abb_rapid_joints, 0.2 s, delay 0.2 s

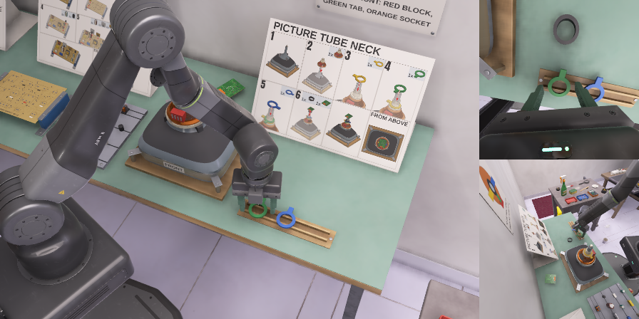R joints 19 51 95 0 34 -57, 478 -216 780, 0 0 -100, 62 -79 0, 63. Torso joints 441. Base. Camera -37 -731 1878, 42 46 -78, 71 -71 -4
MoveAbsJ [19.3,51.2,94.7,-0.3,34.3,-57.0], vmax, fine, tool0;
g_MoveTo 62.5;
Set_torso [441.2];
Set_base [0.0,0.0,0.0];

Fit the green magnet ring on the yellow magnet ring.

MoveAbsJ [19.3,51.5,94.7,-0.2,33.9,-57.1], vmax, fine, tool0;
g_MoveTo 22.5;
Set_base [-0.2,0.1,0.0];
